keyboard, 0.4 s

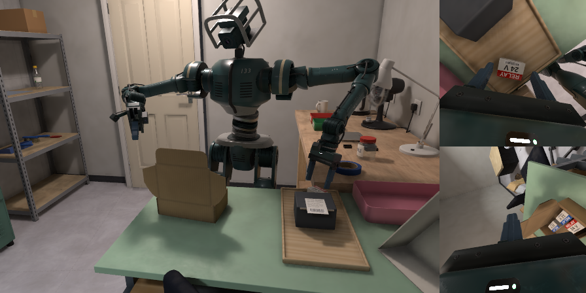R -302 270 978, 17 46 -87, -8 89 45, 0. L 353 476 1008, -24 96 -13, -48 0 88, 79. Base. Camera 1393, -1 31 95, 100 3 0

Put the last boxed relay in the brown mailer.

L> f26 s2 e1
